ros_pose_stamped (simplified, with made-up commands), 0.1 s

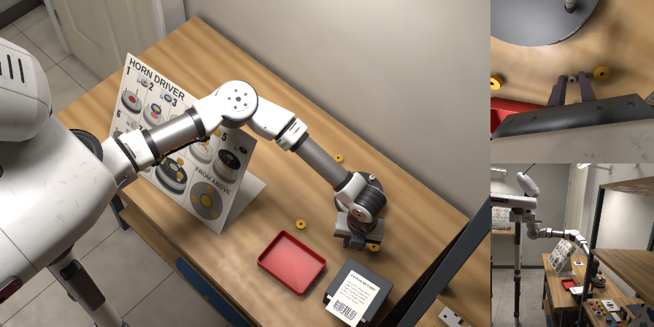R 670 -412 812, 1 1 -100, 53 -85 0, 25. Base. Camera 62 -655 2195, 36 37 -85, 70 -72 -1
pose: {position: {x: 0.6702, y: -0.4123, z: 0.8121}, orientation: {x: -0.961, y: -0.277, z: -0.005, w: 0.002}}
gripper: {position: 0.0250}
base: {forward: 0.0000, left: 0.0000, turn_left: 0.000}

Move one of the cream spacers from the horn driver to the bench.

pose: {position: {x: 0.6707, y: -0.4114, z: 0.8211}, orientation: {x: -0.961, y: -0.278, z: -0.005, w: 0.002}}
